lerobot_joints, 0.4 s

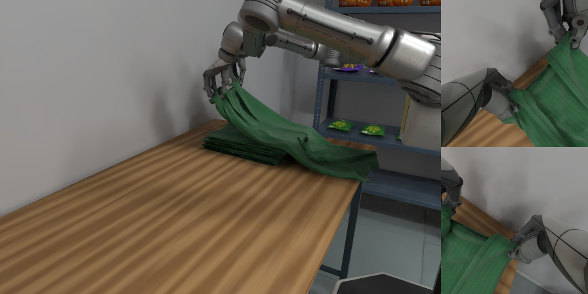R joints 75 42 -53 89 59 -90 57, 763 -144 221, -13 0 -99, 99 0 -13, 0, tips 17 43 135, 25 59 136, 6 58 136, -11 52 131. L joints 108 40 -104 91 83 -55 73, 745 36 199, -13 2 -99, -99 10 13, 1, tips 18 -46 132, 24 -63 135, 7 -64 136, -11 -59 132. Torso joints 653. Base. Camera 96 1095 475, 49 -80 -36, -85 -52 0
{"right_j1.pos": 75.5, "right_j2.pos": 41.7, "right_j3.pos": -52.7, "right_j4.pos": 89.5, "right_j5.pos": 58.6, "right_j6.pos": -89.5, "right_j7.pos": 56.8, "right_grip.pos": 0, "right_thumb_x.pos": 17.1, "right_thumb_y.pos": 42.7, "right_thumb_z.pos": 135.1, "right_index_x.pos": 24.7, "right_index_y.pos": 59.3, "right_index_z.pos": 136.3, "right_middle_x.pos": 6.4, "right_middle_y.pos": 58.3, "right_middle_z.pos": 136.4, "right_ring_x.pos": -10.9, "right_ring_y.pos": 51.6, "right_ring_z.pos": 131.1, "left_j1.pos": 107.6, "left_j2.pos": 39.6, "left_j3.pos": -103.8, "left_j4.pos": 91.1, "left_j5.pos": 82.7, "left_j6.pos": -55.1, "left_j7.pos": 73.3, "left_grip.pos": 1, "left_thumb_x.pos": 18.0, "left_thumb_y.pos": -45.9, "left_thumb_z.pos": 131.9, "left_index_x.pos": 24.3, "left_index_y.pos": -63.1, "left_index_z.pos": 134.8, "left_middle_x.pos": 6.7, "left_middle_y.pos": -63.7, "left_middle_z.pos": 135.6, "left_ring_x.pos": -11.2, "left_ring_y.pos": -59.1, "left_ring_z.pos": 131.8, "t1.pos": 653.3, "forward.pos": 0.0, "left.pos": 0.0, "turn_left.pos": 0.0}

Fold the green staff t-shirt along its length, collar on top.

{"right_j1.pos": 74.9, "right_j2.pos": 43.7, "right_j3.pos": -51.8, "right_j4.pos": 95.3, "right_j5.pos": 56.5, "right_j6.pos": -90.4, "right_j7.pos": 59.7, "right_grip.pos": 0, "right_thumb_x.pos": 18.2, "right_thumb_y.pos": 54.8, "right_thumb_z.pos": 131.1, "right_index_x.pos": 23.8, "right_index_y.pos": 52.3, "right_index_z.pos": 133.3, "right_middle_x.pos": 6.6, "right_middle_y.pos": 53.3, "right_middle_z.pos": 134.4, "right_ring_x.pos": -10.9, "right_ring_y.pos": 51.5, "right_ring_z.pos": 131.1, "left_j1.pos": 109.1, "left_j2.pos": 42.0, "left_j3.pos": -103.9, "left_j4.pos": 96.2, "left_j5.pos": 78.2, "left_j6.pos": -54.9, "left_j7.pos": 78.3, "left_grip.pos": 0, "left_thumb_x.pos": 19.0, "left_thumb_y.pos": -59.9, "left_thumb_z.pos": 126.0, "left_index_x.pos": 22.9, "left_index_y.pos": -52.2, "left_index_z.pos": 130.8, "left_middle_x.pos": 6.2, "left_middle_y.pos": -57.4, "left_middle_z.pos": 133.0, "left_ring_x.pos": -11.2, "left_ring_y.pos": -59.4, "left_ring_z.pos": 131.8, "t1.pos": 653.3, "forward.pos": 0.1, "left.pos": 0.0, "turn_left.pos": 0.0}
